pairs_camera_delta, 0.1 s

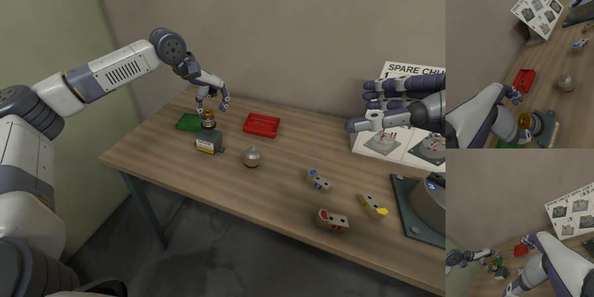R 193 -59 266, -72 -7 69, 61 -55 58, 96, tips 15 -12 123, 21 106 124, 4 106 125, -13 107 122, -28 104 102. L -32 -122 621, 0 74 68, -85 35 -39, 59, tips 15 -8 124, 24 -81 125, 6 -82 126, -10 -40 66, -21 -39 60. Camera 1319, 0 -74 -67

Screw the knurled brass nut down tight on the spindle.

R: position x=+1 y=+0 z=+1 rotation rx=+0.0 ry=+0.0 rz=+0.1 | L: position x=+3 y=-9 z=+10 rotation rx=+0.1 ry=+0.1 rz=-0.1 grip=-15 thumb thumb_x=-1 thumb_y=-14 thumb_z=-1 index index_x=+0 index_y=+0 index_z=+0 middle middle_x=+0 middle_y=+0 middle_z=+0 ring ring_x=+0 ring_y=+0 ring_z=+0 little little_x=+0 little_y=+0 little_z=+0
